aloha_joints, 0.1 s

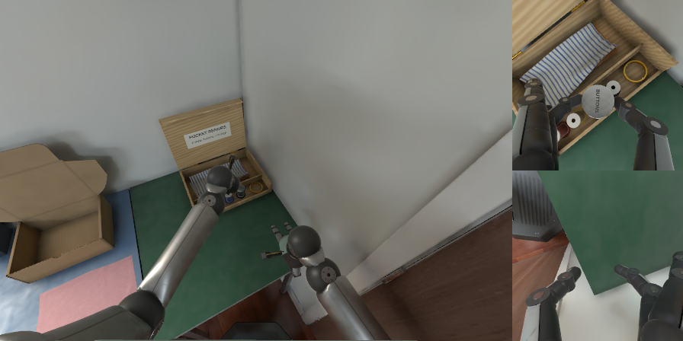R joints -12 12 -29 120 4 -93 13, 382 -106 69, 20 3 -98, 95 25 20, 50, tips 0 -35 145, 23 103 129, 0 33 146, -23 102 129. L joints 15 3 -26 91 13 -73 86, 642 100 111, 54 -2 -84, -26 -96 -15, 43, tips 0 32 145, 23 -87 142, 0 -29 147, -23 -78 145. Torso joints 847. Base. Head 0 49. Camera 131 0 791, 65 0 -76, 0 -100 0
[0.266, 0.060, -0.451, 1.589, 0.221, -1.278, 1.507, 0.34, 0.000, 0.032, 0.145, 0.023, -0.087, 0.142, 0.000, -0.029, 0.147, -0.023, -0.078, 0.145, -0.204, 0.218, -0.508, 2.098, 0.071, -1.623, 0.222, 0.40, 0.000, -0.035, 0.145, 0.023, 0.103, 0.129, 0.000, 0.033, 0.146, -0.023, 0.102, 0.129, 0.847, 0.000, 0.000, 0.000, 0.001, 0.856]

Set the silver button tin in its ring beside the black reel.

[0.368, -0.017, -0.499, 1.432, 0.231, -1.240, 1.510, 0.22, 0.000, 0.024, 0.144, 0.023, -0.089, 0.140, 0.000, -0.017, 0.144, -0.023, -0.078, 0.145, -0.205, 0.217, -0.507, 2.099, 0.071, -1.623, 0.221, 0.39, 0.000, -0.034, 0.145, 0.023, 0.103, 0.129, 0.000, 0.033, 0.146, -0.023, 0.103, 0.129, 0.847, 0.000, 0.000, 0.000, -0.002, 0.856]
